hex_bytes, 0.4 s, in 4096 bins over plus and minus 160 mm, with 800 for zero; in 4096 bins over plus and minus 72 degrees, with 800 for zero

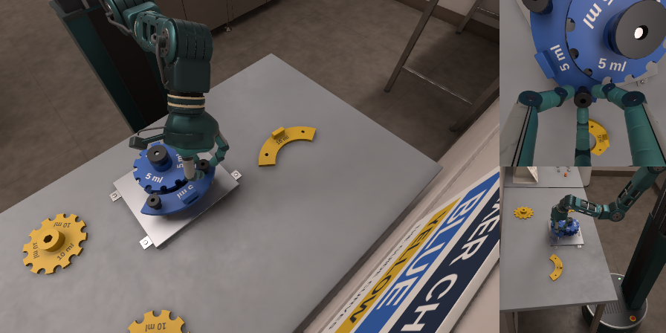R -116 477 303, 0 100 1, 18 -1 98, 29, tips 0 -22 152, 20 11 153, -20 11 153. Base. Camera 575, -3 85 53, 100 3 0

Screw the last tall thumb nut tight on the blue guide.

7FF8007FA80380C5E4F6180089B7C073A78779F8CA78C795800800800
